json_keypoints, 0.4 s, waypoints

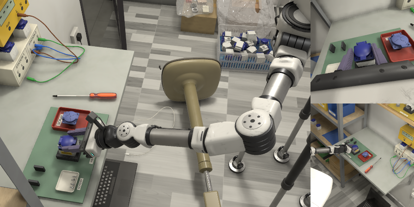R 968 -4 77, 82 -41 -41, -44 -90 2, 49. Base. Camera 883 662 1066, -18 -59 -79, -96 29 0
{"arm": {"points": [870.2, 45.3, 126.0, 983.4, 27.2, 76.7, 953.2, -34.4, 77.8]}, "base": [0.0, 0.0, 0.000]}

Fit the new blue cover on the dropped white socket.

{"arm": {"points": [870.8, 46.1, 125.5, 981.5, 24.1, 75.5, 955.9, -28.7, 76.5]}}
